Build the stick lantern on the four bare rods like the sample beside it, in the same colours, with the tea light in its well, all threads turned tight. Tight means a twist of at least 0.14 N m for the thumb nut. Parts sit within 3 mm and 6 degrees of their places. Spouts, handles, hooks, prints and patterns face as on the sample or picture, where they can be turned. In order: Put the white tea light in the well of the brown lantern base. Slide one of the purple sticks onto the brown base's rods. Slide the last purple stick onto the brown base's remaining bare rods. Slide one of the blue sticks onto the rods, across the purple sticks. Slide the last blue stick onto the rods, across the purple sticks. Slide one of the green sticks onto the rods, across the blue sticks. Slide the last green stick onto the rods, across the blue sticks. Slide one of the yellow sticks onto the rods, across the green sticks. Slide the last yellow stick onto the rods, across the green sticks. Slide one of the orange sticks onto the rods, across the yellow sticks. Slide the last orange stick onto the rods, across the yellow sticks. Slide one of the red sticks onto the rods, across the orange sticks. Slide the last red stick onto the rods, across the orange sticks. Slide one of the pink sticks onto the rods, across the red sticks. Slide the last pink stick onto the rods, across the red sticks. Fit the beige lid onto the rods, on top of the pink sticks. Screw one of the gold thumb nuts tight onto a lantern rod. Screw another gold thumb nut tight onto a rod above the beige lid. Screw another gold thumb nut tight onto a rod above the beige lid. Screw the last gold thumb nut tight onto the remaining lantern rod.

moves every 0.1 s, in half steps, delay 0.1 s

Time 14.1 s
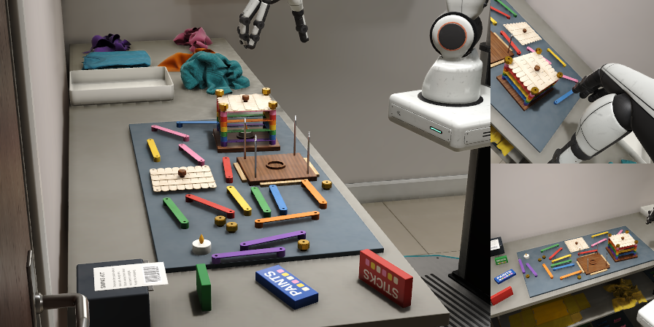C521 R521620793500600500410500456136t521485675i530648677m506649678r482650673l460647646e639522773

hold
B501503498
B503512493
B506525486
B509538479
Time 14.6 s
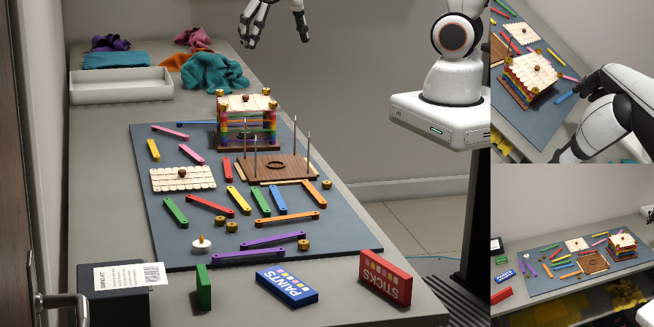C521 R522620792500600500409500458136t521485675i530648677m506649678r482650673l460647646e639522772

B512548473
B515554469
B516558467
B517561465
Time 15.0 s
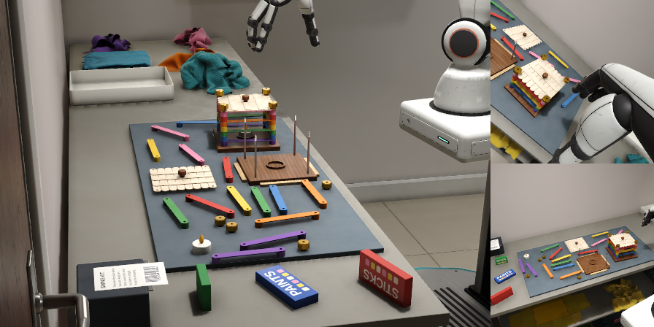C521 R528619781500600500406500465136t521485675i530648677m506649678r482650673l460647646e642522753

B516560465
B515557467
B514551471
B512544475
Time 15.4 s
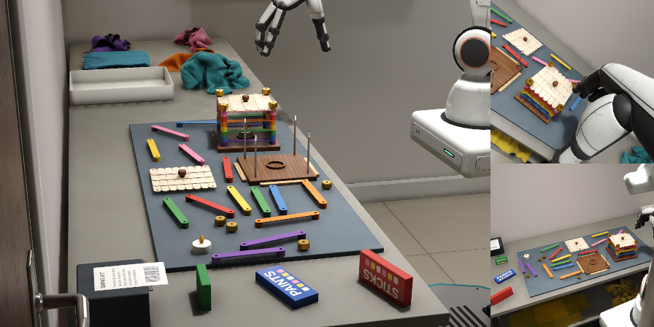C521 R533619767500600500403500475136t521485675i530648677m506649678r482650673l460647646e644522727

R499500502 B508533481
B505522487
B502509494
hold
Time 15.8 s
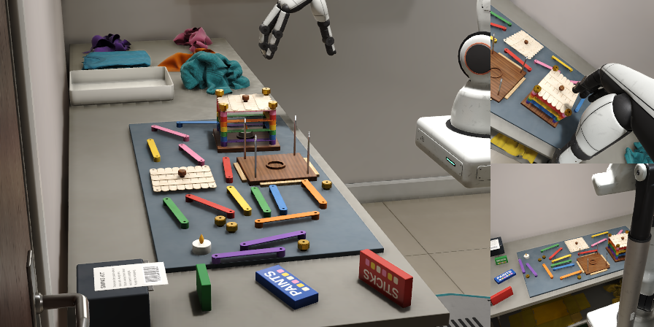C521 R534619759500600500402500480136t521484675i530648677m506649678r482650673l460647646e643522712

hold
hold
hold
hold
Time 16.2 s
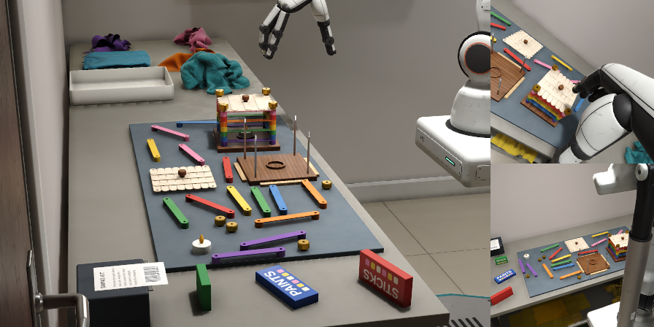C521 R534620760500600500402500480136t521485675i530648677m506649678r482650673l460647646e643522712

R500506500e500506500
R500520500e500520500
R501534498e500534500
R501546498e500542500
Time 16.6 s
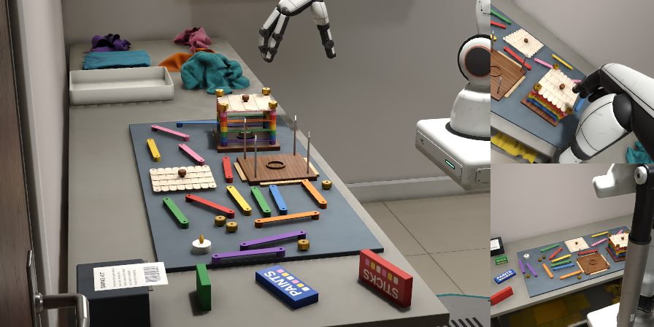C521 R534623760500600500402500480136t521484675i530648677m506649678r482650673l460647646e643524712

R500550500e499542502
R500546500e499542502
R501542498e500542500
R503540500e501542498
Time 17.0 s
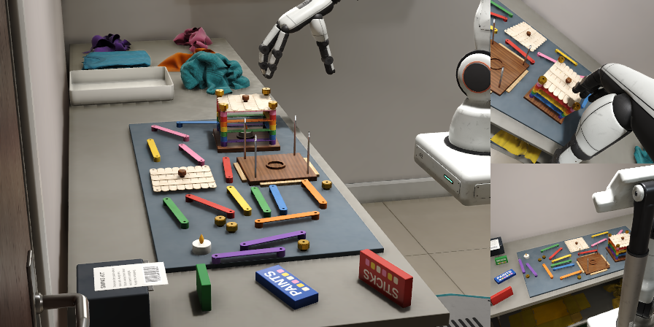C521 R534633760500600500402500480136t521484675i530648677m506649678r482650673l460647646e643533713

R502540501e500542500
R500540500e500542500
R500540500e500542500
R501540498e501542498
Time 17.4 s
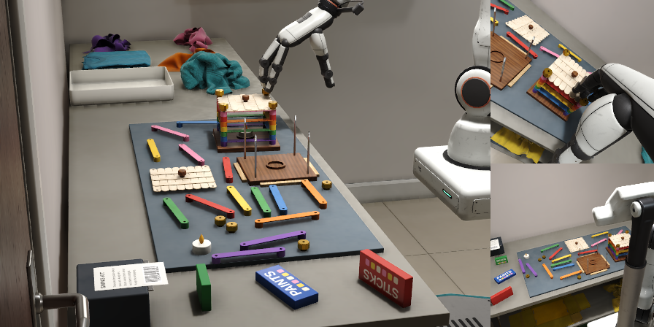C521 R534642760500600500402500480136t521484675i530648677m506650678r482650673l460647646e643542712

R503536500e501542498
R503536500e495534504
hold
Rm498498501
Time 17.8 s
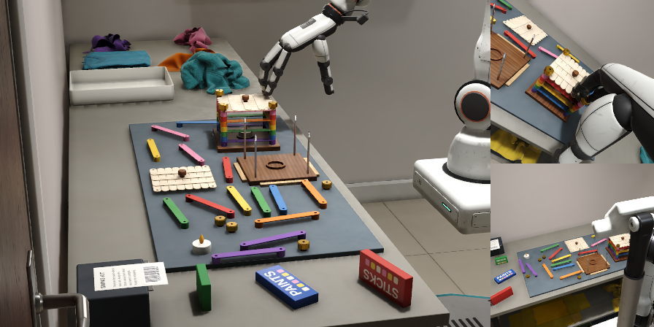C521 R534645760493600501402494480136t521484675i530648677m507651677r483650672l460647646e646550710

hold
Rm497497501
Rr498500502
Rm499499500r499500501
Ri501500500r499494501l500499501
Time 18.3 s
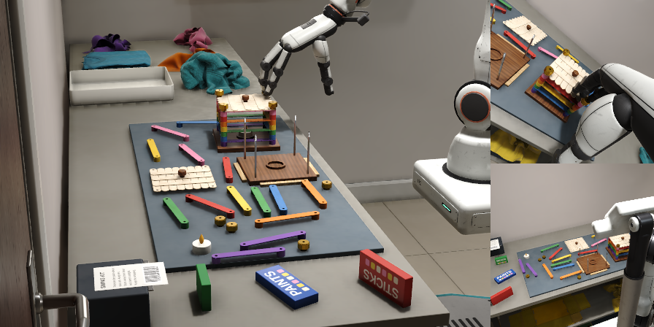C521 R534645760493600501402493480136t521484675i530648677m507651678r483650672l460647646e646551710

Ri502500500m501499500r500458497l502475509
Ri503500500m501499500r502414467l507431500
Rm502499500r503407432l510412463
Ri502500500r503432427l507439435
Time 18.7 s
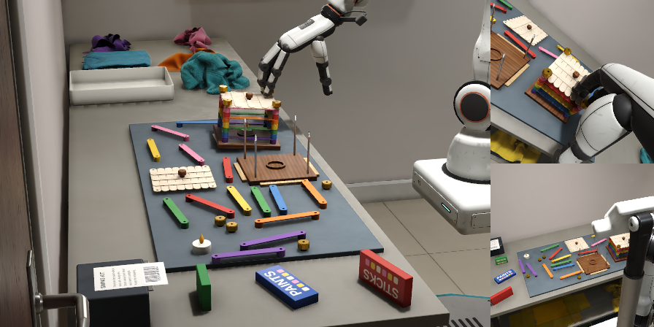C521 R533644760493600502402494480136t521484675i532648677m508646677r481625669l463616655e646551710

Rr502485453l503479441
Rl500500472
Rm500500502r501500497l501500496
R501510496t500505501i500492501m500492501r500500498l501500497
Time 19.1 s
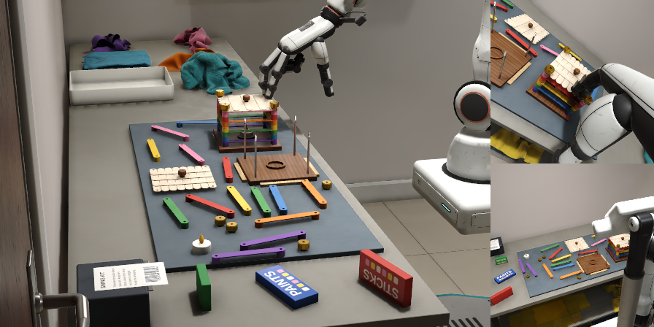C521 R534646760496600500402496480136t521484675i534648677m509649677r485557596l469555587e645550711

R498500489t500510501i500487501m500486501r500500498
R491492469t500512501i500486500m500486501
R483486438t500513500i500489500m500486501
R473486408t500512500i500488500m500488500
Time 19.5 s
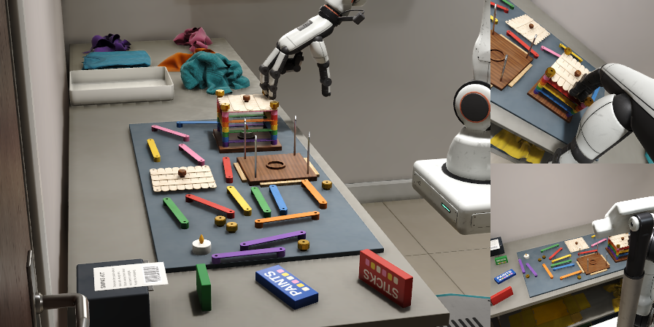C521 R533645757498600500402498480122t522494676i534635678m509638678r486557594l470555585e645551711

R467492389501498496500t500513500i500487500m500488500
R464498380t500514500i500488500m500488500
R462502376498498499500t500512500i501488500m500488500
R462502376t500511500i500501500m500488500
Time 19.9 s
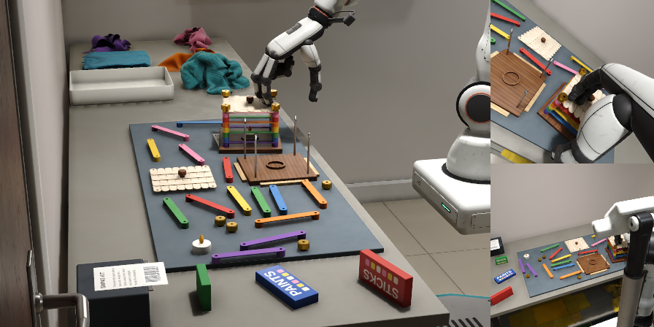C521 R526644735502600501402502480091t522510677i533620678m509623678r486557594l470555585e649551710

R462504376497498500500t500510500i500504500m500488500
R462504379t500510500m500490500
R462504379t500508500m500495500
R464508377496498499500t503499500m500501500
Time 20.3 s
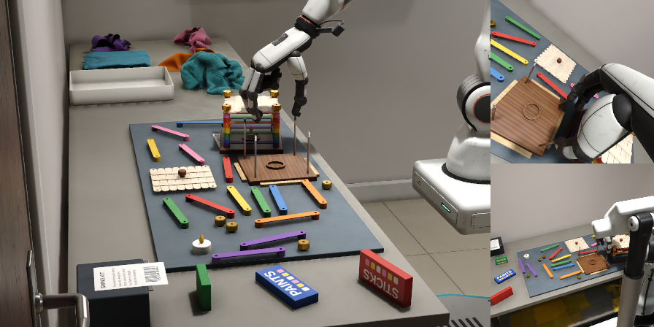C521 R517644708503600501402503479073t518520676i534620678m509608678r486557594l470555585e646550713

R460510375t502505499i500494500m500497499r500500499l500500499
R462510379t501505499i500493500m500495499r500501497l500501497
R462512379t500504500i500497500m500498500r500500501l501500500
R462516379i500495500l501500501
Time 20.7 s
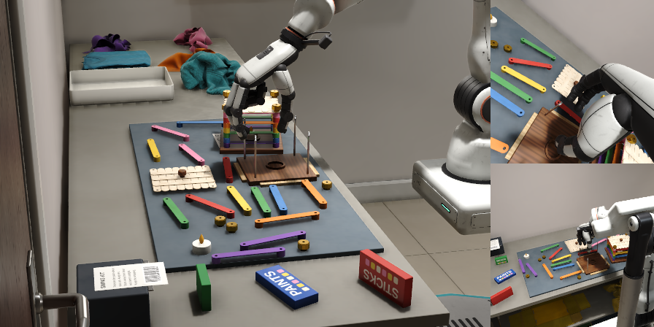C521 R509646682504600501403505478062t522526676i534616678m509605677r486557592l470556584e635551712

R462520379497498500500t499499501i500495500r500500502
R462522379
R461522380i500495500
R463522381496500499500t500503500i500498500m500499500
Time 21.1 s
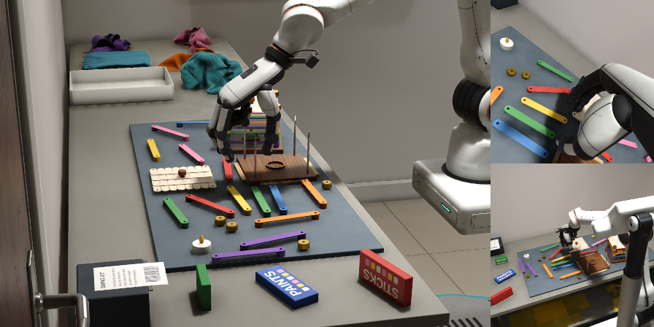C521 R500650655505600501403505477059t521527677i534610678m509605678r486557594l470556585e620553705

R461522380t501517497i499492499m500492498r500500497l500500498
R462522383497498500500t500500499i500497500m500500501r500500501l500499500
R461522380t500496500m500502501r500500501l500500501
R461522380l500500501
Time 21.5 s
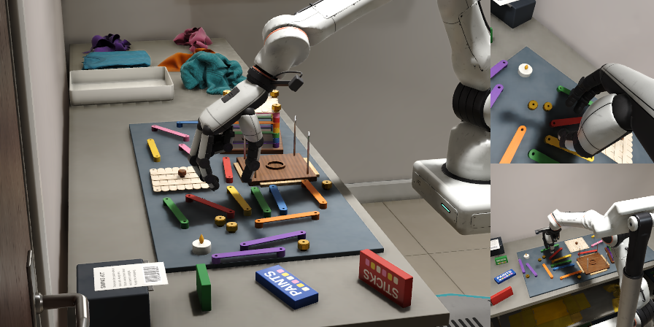C521 R492656629507600500403506477044t522537675i533604678m509601677r486557592l470556583e605561692

R463522381497500500500
R464522387
R463524394
R469524413496498502500
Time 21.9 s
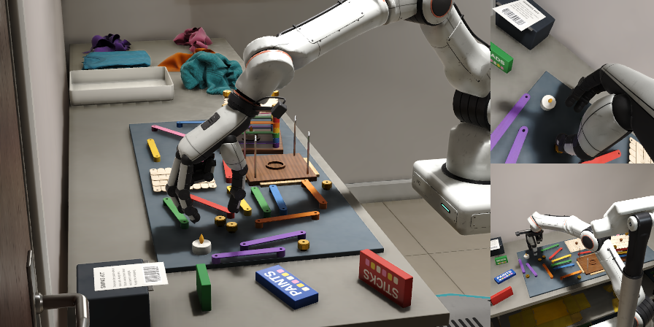C521 R484661603508600500403507476056t521528676i534605678m509605678r486557594l469555585e592575677

R480520446
R487512473
R493502492
hold
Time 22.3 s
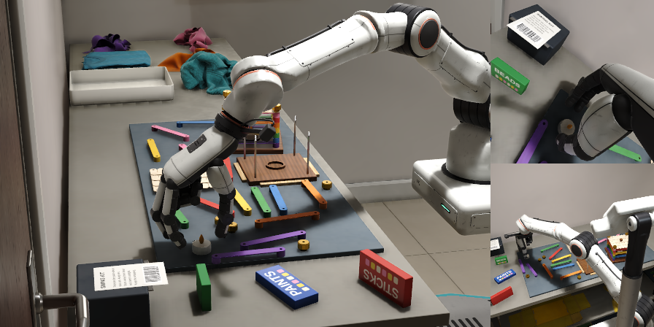C521 R479666588507600500403507475056t521528676i534605678m509605678r486557594l469555585e585588668

hold
hold
hold
hold
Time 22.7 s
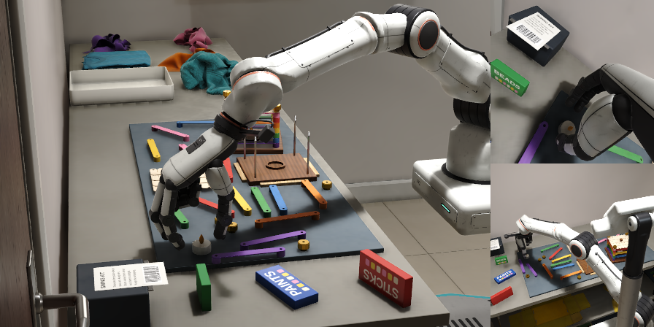C521 R479666588507600499403506475056t521528676i534605678m509605678r486557594l469555585e585588668

R501496506
R501494506
hold
hold
R502498504
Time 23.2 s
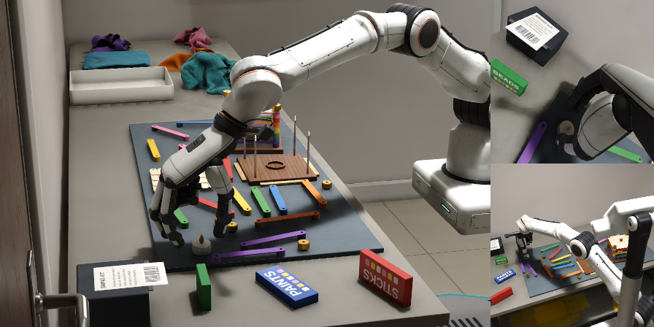C521 R479665589507600499403506475056t521528676i534605678m509605678r486557594l469555585e585587668

R502490504500500503500
R503482502501500508500
R503482502501500508500
R503486502501500508500
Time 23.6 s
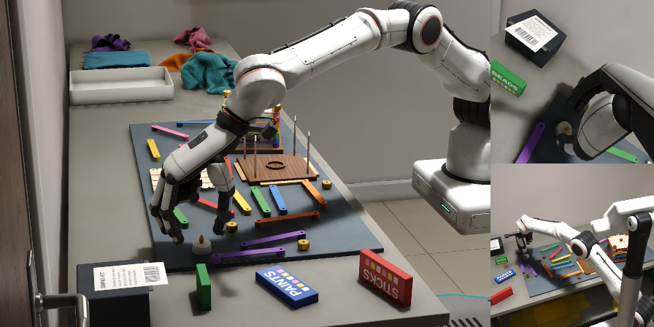C521 R479663589503600499403503475056t521528676i534605678m509605678r486557594l469555585e586586669

hold
hold
hold
R504492508
R508488516
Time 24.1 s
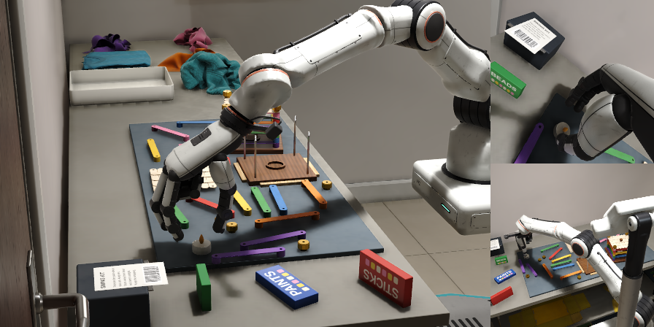C521 R478662589500600500403500475056t521528676i534605678m509605678r486557594l469555585e588584669

R509488519
R507494518
hold
hold
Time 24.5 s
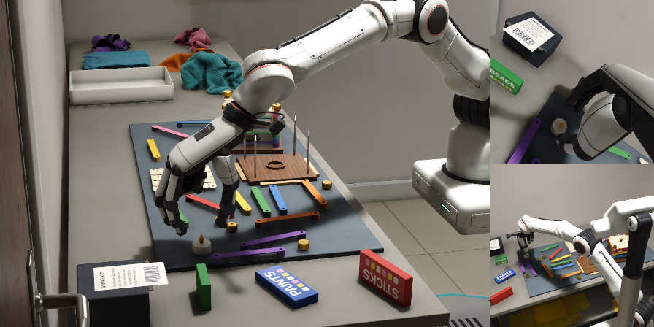C521 R480661592500600500403500475056t521528676i534605678m509605678r486557594l469555585e590581671

hold
hold
hold
R502518504t500506500i500494500m500494500
R502536504499502502500t500512500i500489500m500488500
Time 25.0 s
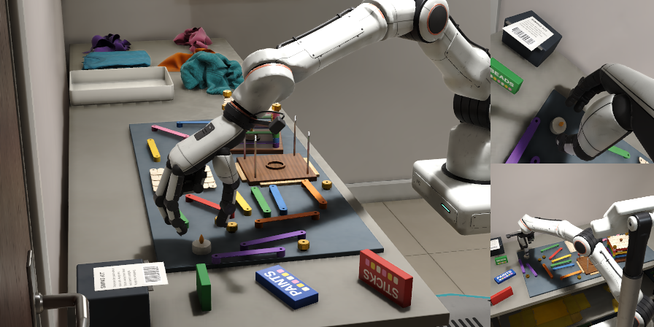C521 R480661592500600500403500475056t521528676i534605678m509605678r486557594l469555585e590581671

R500542503t500512500i500488500m500487500
R502532501t500511500i500493500m500494500
R502524501t500502500i500494500m500495500
R502516501t500502500
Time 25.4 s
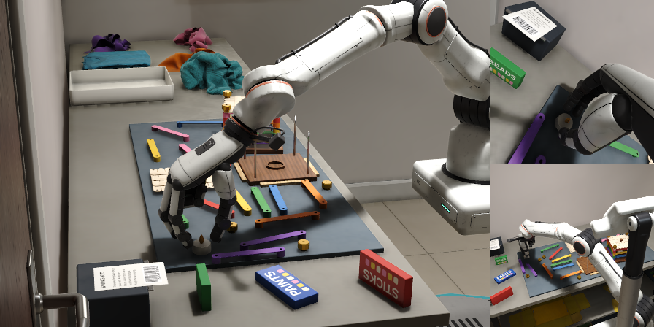C521 R480669592500600500403500476031t521540676i534593678m509593678r486557594l469556585e589582671

R502508501t500500499i500499499m500498499r500500499
Rt501507498i499498499m500497498r500500497l501500497
Rt501508498i499497499r500500496l501501496
Rt501509498i499496499m500496499r500500496
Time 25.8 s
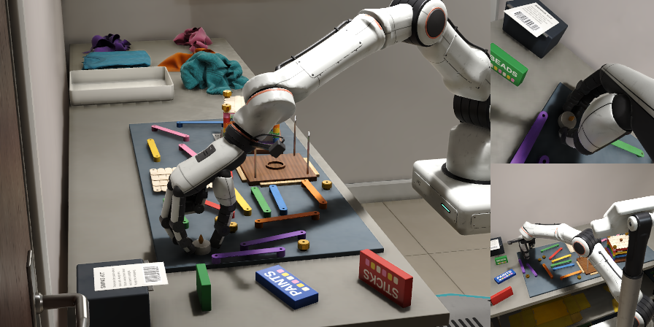C521 R480671592500600500403500476028t521541676i534591678m509590678r486557593l470556584e589582670

R502494504i500495499m500496499r500500496l501501496
R502488504r500500496
R503476512r500501496l501501497
R508466526t500509498r500501496l500501497
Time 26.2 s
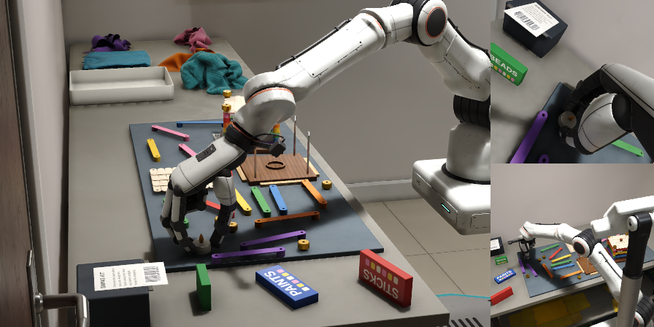C521 R480671592500600500403500476027t522542676i534590678m509590678r486557588l470557579e589582671

R520456557
R532452585m500496499r500501496l500501497
R539450605t501510498i499495499m500495499r499501496l500501497
R542454615t501511498m500494498l500501497
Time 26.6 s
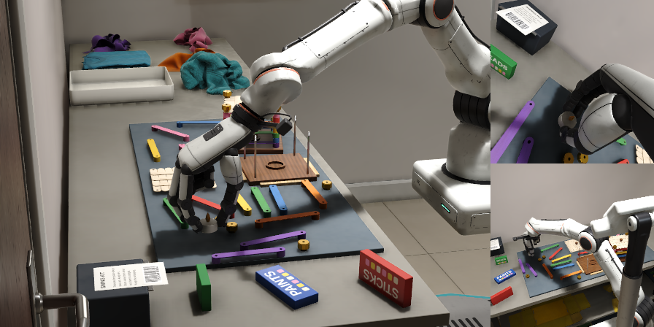C521 R484663603499600499403499476027t521542676i534590678m509590678r486558584l470558576e595572678

R543458618t501512497i499494498r499502498l500501498
R542458619t501513497i499493498m499493497
R542458619t501514497i499492498m499492497r500502499
R541458617504500498500r500502499
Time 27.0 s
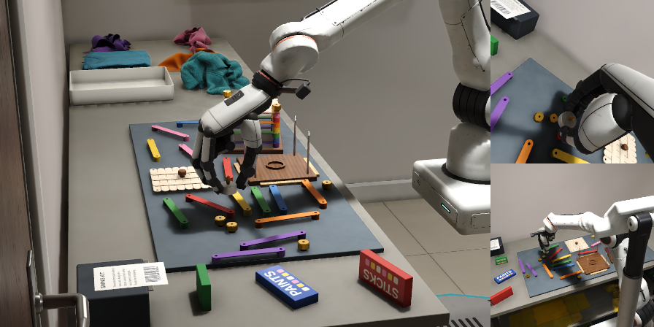C521 R493653628499600499403498476026t521542676i534590678m509590678r486560580l469559573e609559694

R541456617
R543456618
R543456618t502512497i499494498m500494498
R543460618t501511497m500495498
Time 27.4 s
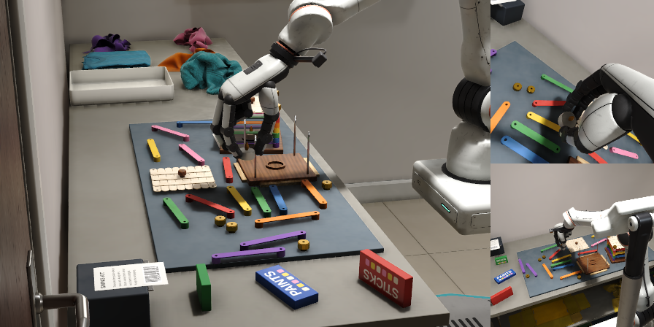C521 R502644653498600499403498476026t521542677i534589678m508589678r486561579l469560572e625552707

R543472618i499495499
R541490617t501510498m500495499
R537524606t501511498
R531560590t501511497m500495498
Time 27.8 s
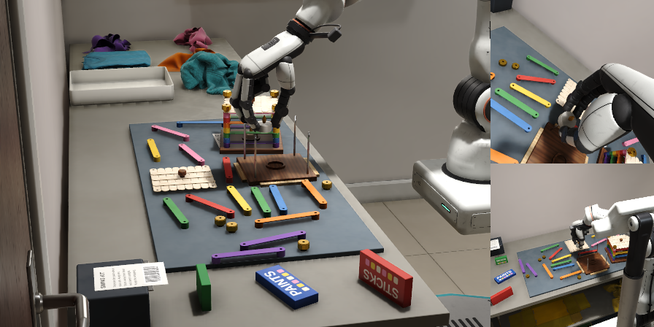C521 R511639678498600499403498476026t521542676i534590678m509590678r486561579l469560572e641550713

R523590566t501510497m500495498
R516602549t501508498i499496499m500496498
R510584530t501507499
R506556519
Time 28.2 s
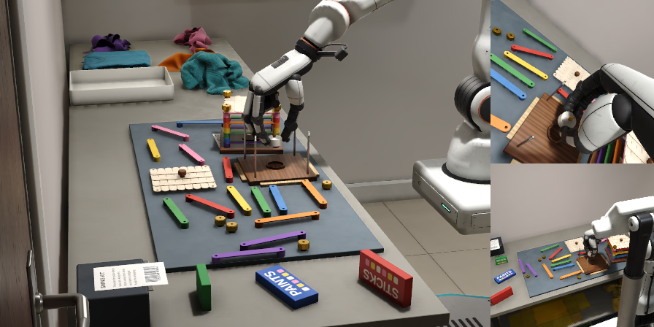C521 R517656693500600500403499476027t521542676i534590678m509590678r486561579l469560572e643550714

R503526510t501509498i499495499
R502508504t500506498i500497499m500498499
Rr500499501l501499501
Rt500505499r500499502l501499502
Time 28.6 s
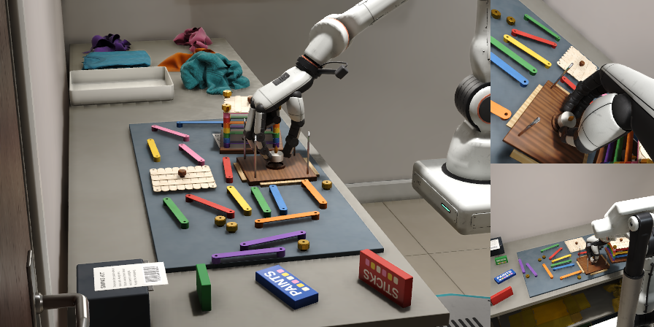C521 R518664695500600500403500476027t522542677i534590678m509590678r486561579l469560572e640550713

Rt501507498i499496499m500497499
Rt501510498i499495499m500496499
R501500498r500501499l500500499
Rt501510498m500495499r500501498l500501499
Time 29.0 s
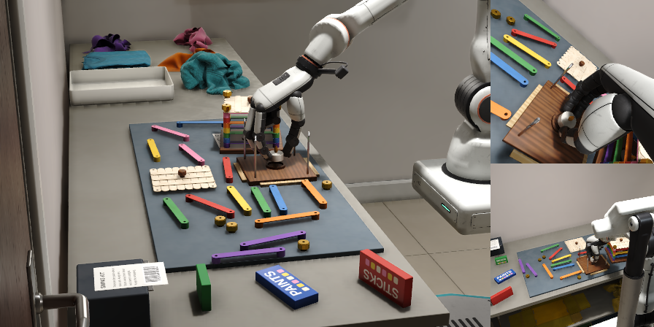C521 R518663695500600500403500476027t521542676i534590678m509590678r486560582l469559574e640550713

R501500498
hold
Rt501507498m500496498l500500499
Ri499496499
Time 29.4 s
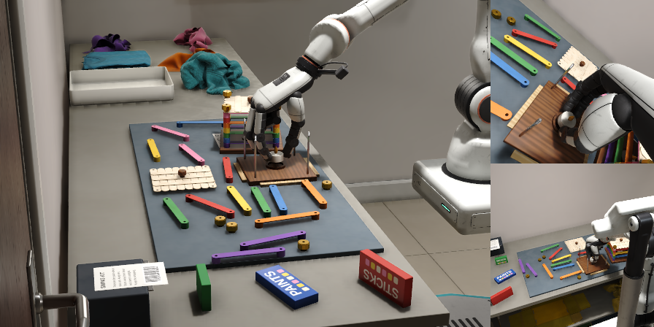C521 R518664695500600501403500476027t522542676i534590678m509590678r486561580l469559573e640550713

R500504500t500506499m500497499l501500500
R499510502r499500501
R499512502t500508498r499500500
R500510503
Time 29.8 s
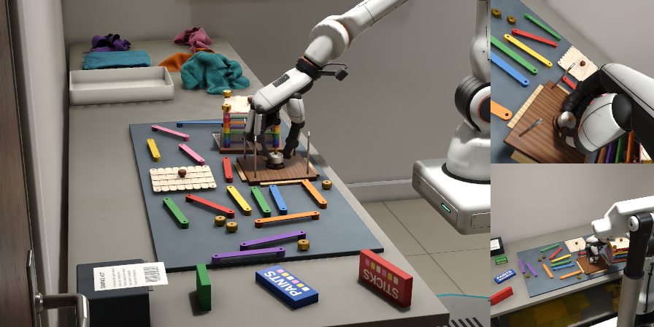C521 R517665695500600501403500476027t521541677i534590678m509590678r486561580l469559572e639550713

R502510501t501507498
R502508501
R502506501
Rt500509498i499495498m500496498
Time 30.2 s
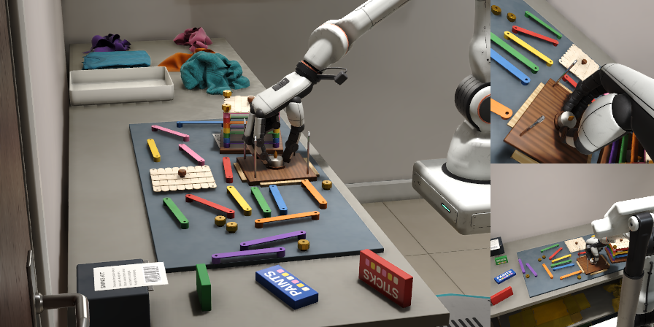C521 R517667695500600500403500476027t522541676i534590678m509589678r485561580l469559573e638550713

R502504501t500512497i499494498
Rt501514497i499494498m499495498
Rt501515496i499493498
Rt501512497i499495499m500496499
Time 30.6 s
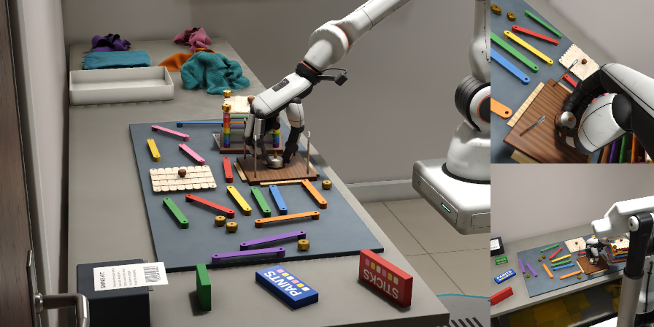C521 R517667695499600501403499476026t522541676i534589678m509589677r485561580l469559573e638550713

Rt500504500i500498500m500499500
Rt500499500i500501500m501500500l500500501
Rt500498500i500501500m500501500l500500501
Rt500498500i500502500m500503500l501500500
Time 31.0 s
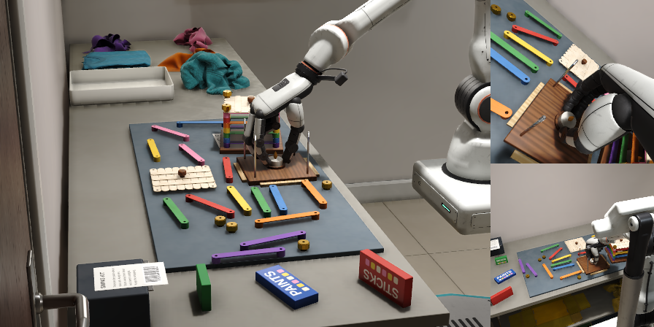C521 R517667695499600501403499476028t522540677i534590678m509589677r485561580l469559573e638550713

Rt500498500i500503500l501500500
Rt500495500i500506500m500508501r500499502l501499501
Ri500506500m500510502r500498506l500499502
Rt500498500m500511502r500498505l501498504
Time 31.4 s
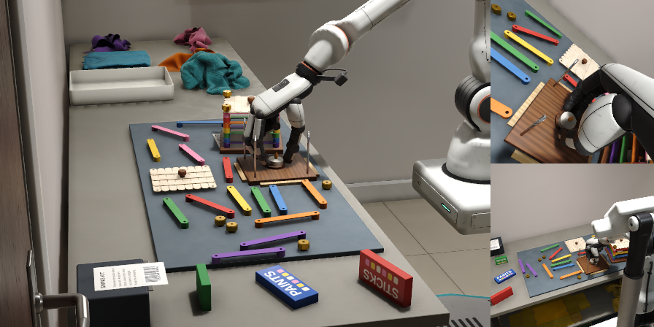C521 R517667695499600501403500476034t522537677i534594678m509591676r485561581l469559573e638550713

Rm500505501r501496506l501497508
Rm500499500r501497505l501498507
R500494500r501498505l500500504
R500488500r500500503l501500503
